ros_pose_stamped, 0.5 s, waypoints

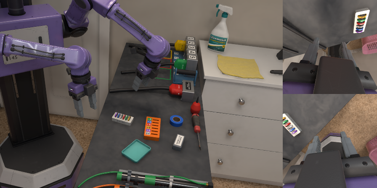R 513 100 849, 14 7 -99, 27 -96 -3, 53. L 466 372 853, -27 -13 -95, 27 -96 6, 53. Camera 1306 -247 1526, -66 49 -57, 55 83 8
right_pose: {position: {x: 0.5127, y: 0.0996, z: 0.8487}, orientation: {x: -0.988, y: -0.136, z: -0.074, w: 0.024}}
right_gripper: {position: 0.0525}
left_pose: {position: {x: 0.4661, y: 0.3716, z: 0.8530}, orientation: {x: 0.980, y: 0.132, z: -0.143, w: 0.048}}
left_gripper: {position: 0.0525}

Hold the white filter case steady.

right_pose: {position: {x: 0.4528, y: 0.2212, z: 0.7757}, orientation: {x: -0.930, y: -0.320, z: -0.170, w: 0.060}}
left_pose: {position: {x: 0.5070, y: 0.2672, z: 0.7985}, orientation: {x: 0.884, y: 0.305, z: -0.334, w: 0.119}}
